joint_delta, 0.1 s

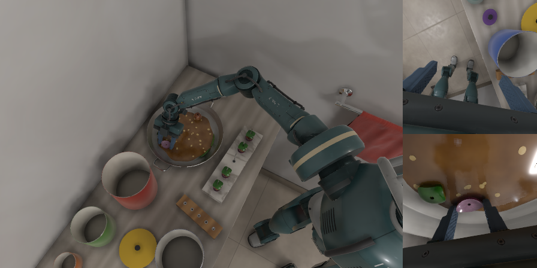R joints 28 81 -56 63 -57 52 -77, 392 -604 22, 33 24 -91, -63 78 -2, 45. L joints 98 9 -82 76 96 -101 69, 480 -11 302, 0 0 -100, 0 -100 0, 110. Torso joints 479. Base. Camera 474 -89 1083, -20 -41 -89, -91 42 1

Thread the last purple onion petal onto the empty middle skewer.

R500500500500499500500497 B500500500
